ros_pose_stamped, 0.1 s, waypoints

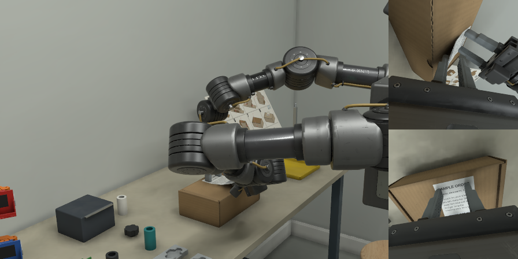R 629 21 93, 1 0 -100, -2 -100 0, 44. L 546 33 103, 80 -42 -43, 47 -1 88, 20. Base. Camera -123 1111 607, 58 -77 -27, -80 -60 -3
right_pose: {position: {x: 0.6293, y: 0.0210, z: 0.0926}, orientation: {x: 1.000, y: -0.010, z: 0.004, w: 0.000}}
right_gripper: {position: 0.0436}
left_pose: {position: {x: 0.5456, y: 0.0333, z: 0.1035}, orientation: {x: 0.672, y: 0.512, z: 0.229, w: 0.484}}
left_gripper: {position: 0.0202}
base: {forward: 0.0000, left: 0.0000, turn_left: 0.000}

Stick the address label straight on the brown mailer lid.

right_pose: {position: {x: 0.6296, y: 0.0212, z: 0.0892}, orientation: {x: 1.000, y: -0.010, z: 0.002, w: 0.001}}
right_gripper: {position: 0.0437}
left_pose: {position: {x: 0.5478, y: 0.0330, z: 0.1054}, orientation: {x: 0.674, y: 0.510, z: 0.226, w: 0.484}}
base: {forward: 0.0002, left: 0.0000, turn_left: 0.000}
